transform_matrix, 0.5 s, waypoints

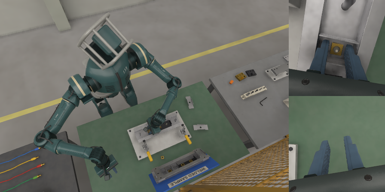R 529 -324 1017, 42 0 -91, 1 -100 1, 25. L 439 18 886, -7 -27 -96, -97 25 0, 27. Base. Camera 655 -239 2067, -34 30 -89, 61 79 3
right matrix: 0.906 0.008 0.423 0.529 0.011 -1.000 -0.004 -0.324 0.423 0.008 -0.906 1.017; gripper: 0.025
left matrix: -0.245 -0.967 -0.071 0.439 -0.929 0.255 -0.268 0.018 0.278 0.001 -0.961 0.886; gripper: 0.027
base: 0.000 0.000 0.000

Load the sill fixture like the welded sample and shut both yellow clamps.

left matrix: -0.236 -0.969 -0.069 0.439 -0.931 0.246 -0.269 0.018 0.278 0.001 -0.961 0.908; gripper: 0.025
